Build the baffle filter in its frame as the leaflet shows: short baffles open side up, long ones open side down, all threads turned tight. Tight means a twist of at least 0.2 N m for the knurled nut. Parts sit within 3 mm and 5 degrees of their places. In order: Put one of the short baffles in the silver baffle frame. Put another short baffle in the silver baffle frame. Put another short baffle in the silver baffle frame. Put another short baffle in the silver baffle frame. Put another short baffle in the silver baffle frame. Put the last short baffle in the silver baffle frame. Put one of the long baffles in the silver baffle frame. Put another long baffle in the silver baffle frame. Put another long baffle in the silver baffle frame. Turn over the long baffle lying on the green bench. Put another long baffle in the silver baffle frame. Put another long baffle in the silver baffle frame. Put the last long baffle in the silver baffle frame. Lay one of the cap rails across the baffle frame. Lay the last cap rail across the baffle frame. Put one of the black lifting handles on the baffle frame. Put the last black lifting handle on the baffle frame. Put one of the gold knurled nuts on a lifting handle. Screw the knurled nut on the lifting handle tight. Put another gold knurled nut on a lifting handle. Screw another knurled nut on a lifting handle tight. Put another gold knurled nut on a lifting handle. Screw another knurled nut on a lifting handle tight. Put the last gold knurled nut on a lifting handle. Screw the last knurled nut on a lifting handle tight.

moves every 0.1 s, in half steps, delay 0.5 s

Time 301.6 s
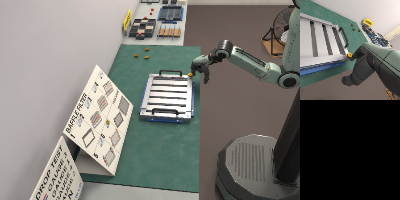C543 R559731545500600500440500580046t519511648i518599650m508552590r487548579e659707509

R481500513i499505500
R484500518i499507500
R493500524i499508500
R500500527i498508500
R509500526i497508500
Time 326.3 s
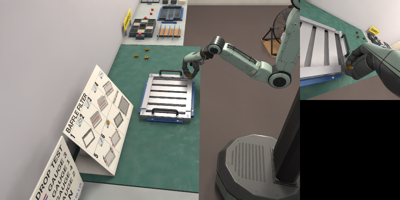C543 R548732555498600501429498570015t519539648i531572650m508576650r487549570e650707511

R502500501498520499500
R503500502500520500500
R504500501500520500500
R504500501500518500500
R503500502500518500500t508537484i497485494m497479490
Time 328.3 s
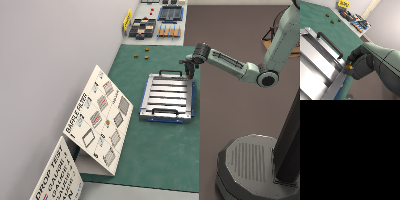C543 R547732554499600502494498600013t516541648i532572649m507575649r486552567e634706513

hold
R502500501500500500500
hold
hold
hold
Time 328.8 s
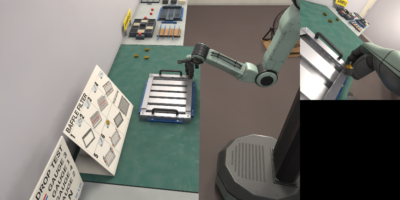C543 R547732555500600502496498600013t517541648i532571649m507574649r486552567e633706513

R500500500500500500500
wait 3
Rt510534485m500482491
R502500501t505517494i498492497m500491496
R502500501500502500500t500499500i500500501m500499500
R502500501500504500500i500501500m500501500
hold
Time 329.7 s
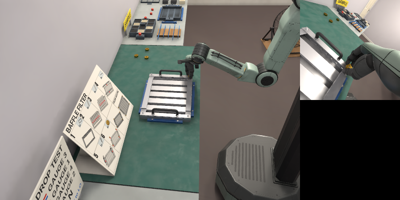C543 R547732554500600502495498600013t519541648i532572649m507574649r486552567e633706513

R503500500t501500500i500501499m500501500
Ri500501500m500501500
Rt501495500i499504500m500505500r500499501
Rt501494500i499505500m501505500r500498505
Ri498505500m501503500r501497508
Rt500498500i499503500m501500500r501497508
R498500499i499500500m501498500r500499506
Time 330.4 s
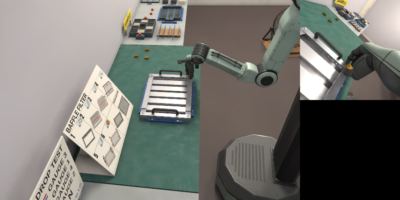C543 R547732555500600502497498600019t519538649i532575650m506576650r486552567e633706513

Rt500498500i500499500r500500504
Rt500498501
Rt500497501
Rr500500501
hold
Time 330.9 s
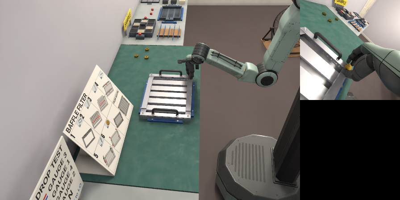C543 R548732555500600502497498600027t519534648i530581650m507580650r487548576e633706513

hold
R500494500t501496501
R500486500
R500476500
R500472500t500501500
R500482500
Rt500502499
hold
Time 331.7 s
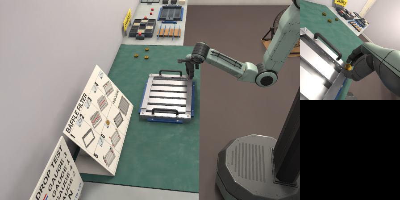C543 R548731555500600502497498600028t520532649i530580650m508579650r487549580e632706513

hold
Rt499500500
Rt499495501i500506502m500496497
Rt499482503i497521504m498482483
Rt500466501i494535501m499473461
Rt501462498i491535496m500480450
Rt501472496i493523495m501492465
Ri495511497m501499484
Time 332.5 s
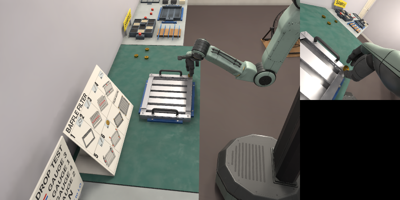C543 R547726555500600502497498600027t520533648i530580650m508579650r487549580e631705513

Rm501500494
Rm500501495
hold
R499496502t500507502i500498501
R487478511500498500500t500511501i500495501
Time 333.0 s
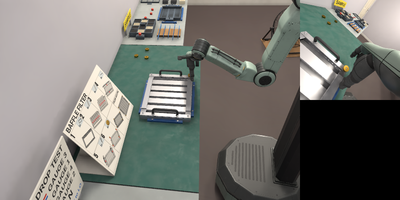C543 R547726555500600502497498600076t520491649i522621649m507551597r487549580e631705513

R474460526500496503500t500513501i500492501
R451462548499492504500t500511500i500492500
R429472572498488506500t499510500i499494499
R416482583499486509500t500510500i500495499
R413492588499486509500t500510495i500494499
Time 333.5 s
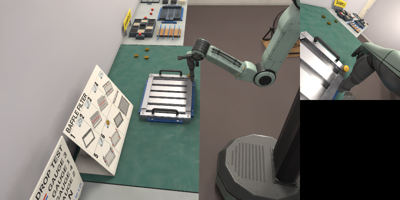C543 R547726555500600502497498600081t520488648i520625648m508552589r487549580e630705513

R413496588499486509500t500511489i500492500
R413498588499486512500t501510484i500490495
R414502586499486512500i500490490
R414504586499486512500t502506491i502491485
R416508583499488512500t501507495i502492485
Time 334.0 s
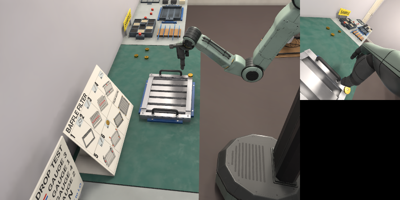C543 R532718570495600501488499599055t520507649i519610650m507552589r487549580e616701520

R420514581499488509500t501506497i502491491
R431522569499488509500t501506498i500498502m500500499r500500499
R441528559500492510500t499495502i499503502m500501500r500499500
R448534552501492508500t500497500i501499498
R457542543500494507500t500500499i501498496m500500501r500500501
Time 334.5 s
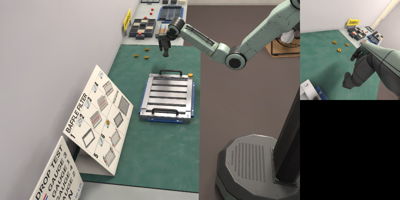C543 R507718594489599497475500597032t521522632i520594639m507552589r487549580e599691534

R466554534499496504500t501503499i501497498
R478554521499496504500t500501500i500498499
R489544509t500508498i501491497m500500497r500500497
R496530502t500501500i500499500m501500500r500500499
Rt500503499i500496499m500500499r500500499
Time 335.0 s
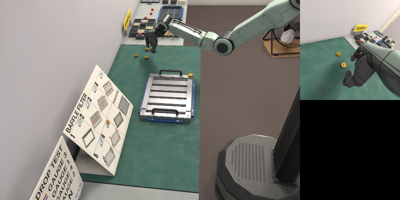C543 R489725613483598493465501594027t522525630i522589633m507553589r487548580e587678547

Rt500496501i499504501m500500501r500500501
Rm500500501r500500501
R501502498
hold
hold
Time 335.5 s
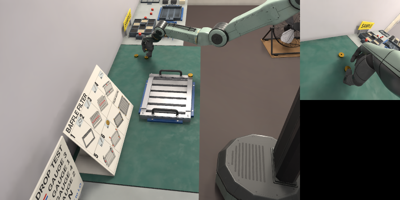C543 R483737618481598491462501593017t522531627i523581629m508552588r487548578e582670552

R500502500
R502510501502500501500
R503520500
R503524500
R500522500
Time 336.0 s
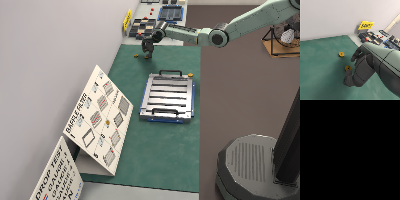C543 R483737618481598492462500593022t522527628i522585630m508552590r487548579e582670552

R500522500
R500522500
R500512500
hold
hold
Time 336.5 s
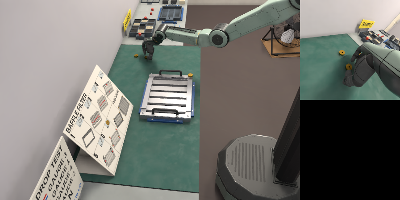C543 R484741618481598492462500593022t522527628i522585630m508552590r487548580e583671552

Rt500503500i500497500
Rt500505500i501496500
Ri501496500
Ri501496500
Ri500496501
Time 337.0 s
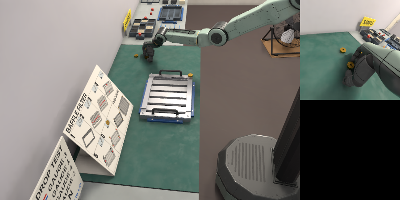C543 R484745618481598492462500593022t522527628i522585630m508552590r487548580e582669552

Rt500502501i500496501
Rt500502500i500495500
Rt500503500i501495500
Rt499504500i500498500
Rt500500499i500499499
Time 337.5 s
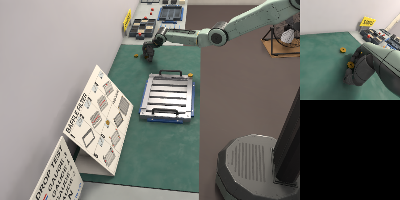C543 R484745618481598492462500593015t523532628i524580630m508552590r487548580e582669552

Rt500502499i500497498m500500497r500500498
Rt501504498i501494497m500499496r500500496
hold
Rt500505499i501494498m500500496r500500496
R500496500m500500496r500500497
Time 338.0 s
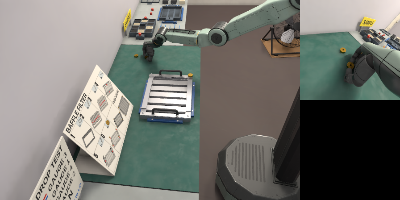C543 R484745618480598492462500593010t522535629i524576631m508552590r487548580e582669552

R500486500i501494498m500500496r500500497
R500474500m500500496r500501497
R500464500
R500462500t501505498m500500496r500501497
R500468500
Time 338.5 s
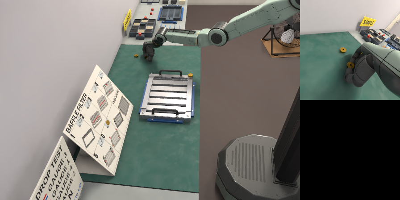C543 R484745618481598492462500593009t523535628i524575630m508552584r487548574e582669552

R500480500m500501497r500501497
R500492500
hold
Rm500501499r500501499
hold
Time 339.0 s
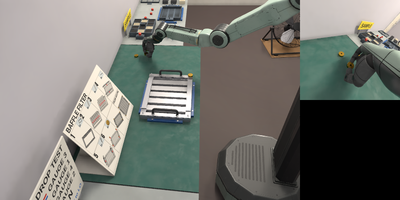C543 R484737618480598493462499593009t522535629i524575631m508552578r487550570e583671551

R500496500
R500486500e500488500
R500474500e500472500
R500462500e500462500
R501454498e500462500
R501452498e501462498
R500454500e500460500
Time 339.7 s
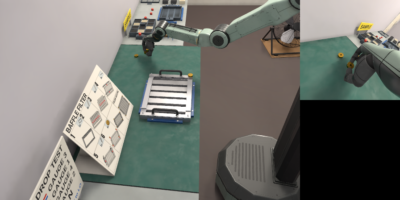C543 R484735618480598493462500593010t522535629i524575631m508554575r486551567e583672551

R500458500e500460500
R500460500e500460500
R500460500e500460500
R500462500e500460500
R500460500e500460500
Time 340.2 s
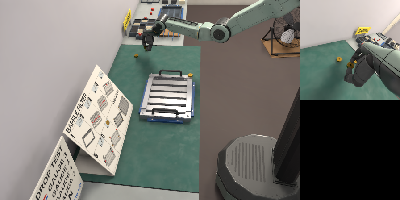C543 R484724618480598493462500593010t522535629i524575631m508554575r486551567e584663551

R500460500e500460500
R500460500e500460500
R500462500e500460500
R500460500e500460500
R500462500e500460500
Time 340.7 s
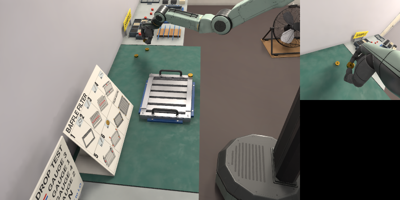C543 R484713618480598493462500593010t522535629i524575631m508554575r486551567e584651551

R500472500e500460500
R500484500e500472500
hold
hold
hold
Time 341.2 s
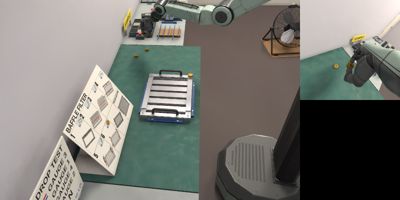C543 R484701618480598493462500593010t522535629i524575631m508554575r486551567e584640551

hold
hold
R511504474500498500500
R522510445500496500500
R531518422500494500500
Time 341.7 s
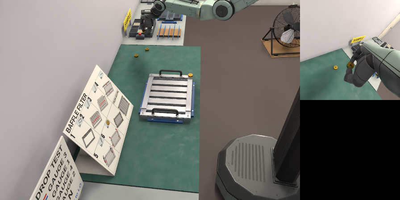C543 R484698618481598493462500593010t522535629i524575631m508554575r486551567e583634551

R536518408500492500500
R541522397500490500500
R543524391498490499500
R544526389498490499500
R544524389498490499500
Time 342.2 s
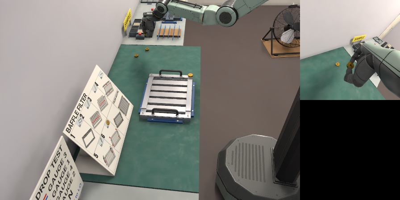C543 R487699610480598492460499592010t522535629i524575631m508554575r486551567e587640547

R546524388498490499500
R546524388498490499500
R546524388498490499500
R544524386498490499500
R544526386498490499500
